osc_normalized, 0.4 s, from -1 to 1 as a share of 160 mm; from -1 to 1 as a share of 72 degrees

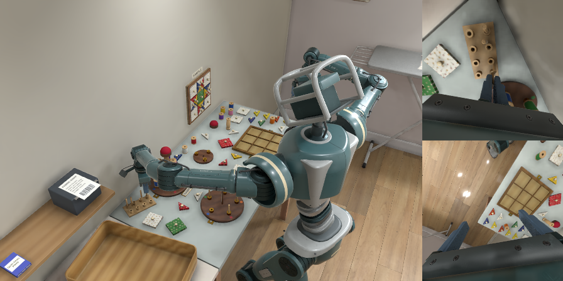R 390 -429 302, 0 1 -100, 42 91 1, 110. L 567 391 62, 0 0 -100, 91 -42 0, 5. Base. Camera -520 916 1241, 61 -50 -61, -64 -77 -1

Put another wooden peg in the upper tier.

[0.000, 0.000, 0.000, 0.000, 0.000, 0.000, -1.00, -0.039, -0.042, 0.430, 0.000, 0.000, 0.000, 1.00, 0.000, 0.000, 0.000]
